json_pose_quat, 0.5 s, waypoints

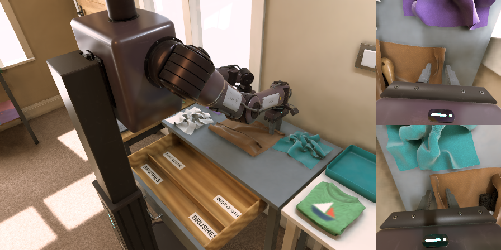R 617 -101 820, 0 0 -100, -100 0 0, 36. L 613 83 819, 0 0 -100, 100 0 0, 36. Base. Camera -245 -682 1613, 45 67 -59, 78 -61 -10
{"right": {"position": [0.617, -0.101, 0.820], "rotation": [0.001, -0.707, 0.708, 0.002], "gripper": 0.036}, "left": {"position": [0.613, 0.083, 0.819], "rotation": [0.002, 0.708, 0.706, 0.001], "gripper": 0.036}, "base": [0.000, 0.000, 0.000]}

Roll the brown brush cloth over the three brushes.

{"right": {"position": [0.616, -0.102, 0.816]}, "left": {"position": [0.613, 0.083, 0.815], "rotation": [0.003, 0.708, 0.706, 0.001]}}
